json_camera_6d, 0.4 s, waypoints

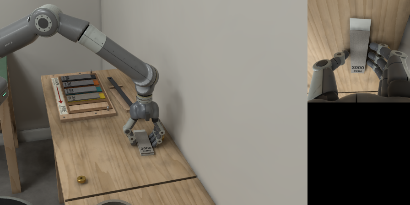R -41 145 1602, -3 88 47, 98 -7 21, 57, tips 0 -42 176, 30 39 178, 0 39 178, -30 39 178. Base. Camera 911, 4 -88 -47
{"arm": {"position": [-0.041, 0.145, 1.602], "rotation": [-0.216, -0.467, 0.857, 0.976, -0.074, 0.205], "gripper": 0.057, "thumb": [0.000, -0.042, 0.176], "index": [0.030, 0.039, 0.178], "middle": [0.000, 0.039, 0.178], "ring": [-0.030, 0.039, 0.178]}, "base": [0.000, 0.000, 0.000]}

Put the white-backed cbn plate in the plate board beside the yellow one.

{"arm": {"position": [-0.041, 0.148, 1.603], "rotation": [-0.217, -0.466, 0.858, 0.976, -0.078, 0.204], "gripper": 0.035, "thumb": [0.000, -0.036, 0.176], "index": [0.030, 0.031, 0.178], "middle": [0.000, 0.031, 0.178], "ring": [-0.030, 0.031, 0.178]}, "base": [0.000, 0.000, 0.000]}
